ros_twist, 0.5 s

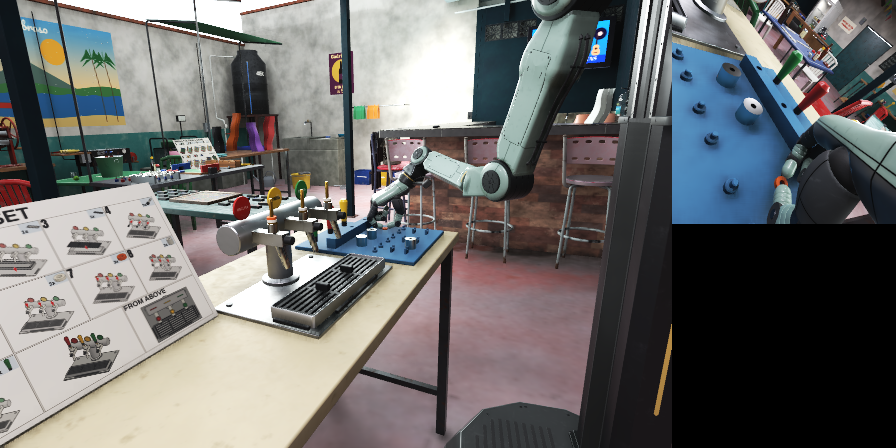R 514 -309 794, 7 -6 -100, 94 34 4, 3, tips 23 40 129, 25 71 131, 8 53 89, -13 48 79. Base. Camera 261 948 1149, 31 -92 -25, -95 -31 -4

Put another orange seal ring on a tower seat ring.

twist: {linear: {x: 0.000, y: 0.000, z: 0.000}, angular: {x: 0.00, y: 0.00, z: 0.00}}
gripper: {position: 0.000}
thumb: {thumb_x: 0.000, thumb_y: 0.004, thumb_z: -0.004}
index: {index_x: 0.000, index_y: -0.004, index_z: -0.003}
middle: {middle_x: 0.000, middle_y: 0.000, middle_z: -0.007}
ring: {ring_x: 0.000, ring_y: 0.000, ring_z: -0.008}
cmd_vel: {linear: {x: 0.000, y: 0.000}, angular: {z: 0.000}}
